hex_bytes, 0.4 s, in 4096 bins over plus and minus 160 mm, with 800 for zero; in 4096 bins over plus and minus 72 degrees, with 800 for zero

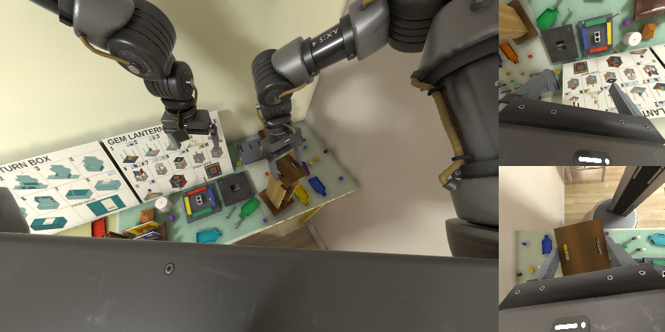R 120 446 270, 28 87 -42, -83 0 -55, 83. L -161 401 329, 0 100 0, -100 0 5, 110. Base. Camera 711, 0 85 53, 100 0 0

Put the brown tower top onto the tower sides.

7C37F589A800800800569800800800800800800000800800800
